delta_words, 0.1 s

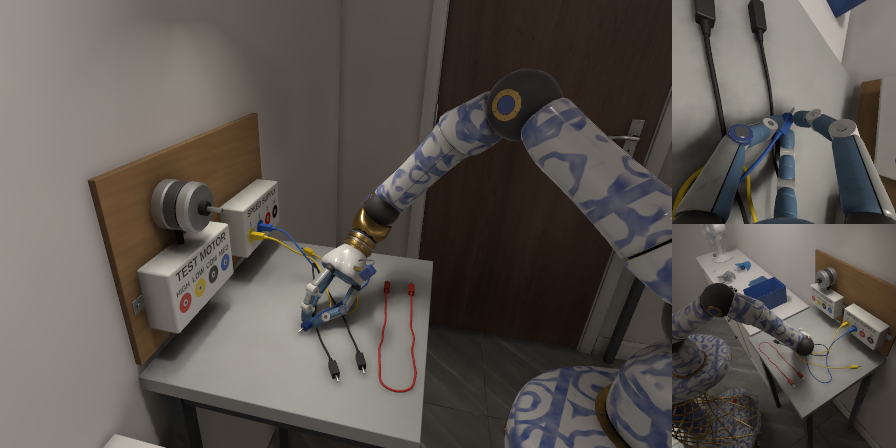R -33 486 608, -52 67 -52, -85 -38 36, 15, tips 0 -9 149, 18 10 147, -11 12 151. Camera 505, 1 43 90, 100 -2 0

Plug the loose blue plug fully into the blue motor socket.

R left 2 down 3 tipaway 0 close 14t500512494i500500500m513485492
